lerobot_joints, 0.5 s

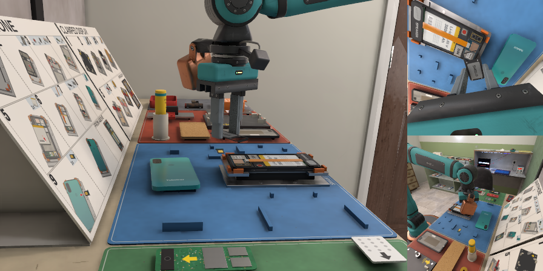R joints -5 0 102 0 78 57, 652 50 79, 0 0 -100, 79 61 0, 34. Camera 751 679 240, -9 -96 -26, -100 8 3
{"j1.pos": -4.8, "j2.pos": -0.1, "j3.pos": 101.8, "j4.pos": -0.1, "j5.pos": 78.0, "j6.pos": 57.2, "grip.pos": 31}

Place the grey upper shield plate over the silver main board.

{"j1.pos": -7.7, "j2.pos": -1.8, "j3.pos": 105.9, "j4.pos": -0.3, "j5.pos": 75.7, "j6.pos": 96.9, "grip.pos": 29}
